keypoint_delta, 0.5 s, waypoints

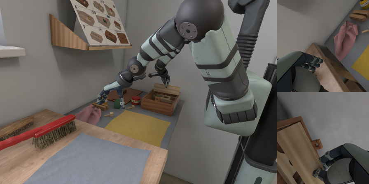R 244 322 1139, 35 94 0, 35 -13 93, 0, tips 13 33 104, 21 45 105, 5 45 105, -8 36 47. L -81 272 609, 0 100 0, 92 0 -38, 81, tips 13 10 103, 18 -89 104, 3 -89 105, -11 -90 102. Base. Camera 1259, 3 32 95, 99 -10 0

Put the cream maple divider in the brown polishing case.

R501500508493503494493504494t505537476i493478487m498480487r500500500 L500500500500500500500500500 B500500500
